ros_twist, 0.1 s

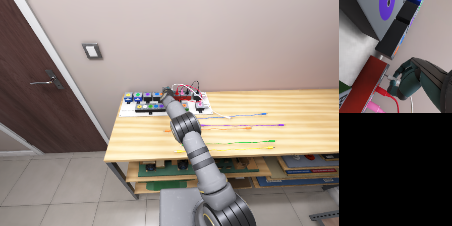R 766 108 74, 66 -63 -40, 70 71 3, 2, tips 15 27 91, 16 46 92, 5 38 55. Base. Camera 20 156 645, 68 -3 -73, -4 -100 0

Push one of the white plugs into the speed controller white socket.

twist: {linear: {x: 0.000, y: 0.000, z: 0.000}, angular: {x: 0.00, y: 0.00, z: 0.00}}
gripper: {position: 0.000}
thumb: {thumb_x: 0.000, thumb_y: 0.000, thumb_z: 0.000}
index: {index_x: 0.000, index_y: 0.000, index_z: 0.000}
middle: {middle_x: 0.000, middle_y: 0.000, middle_z: 0.000}
cmd_vel: {linear: {x: 0.000, y: 0.000}, angular: {z: 0.00}}
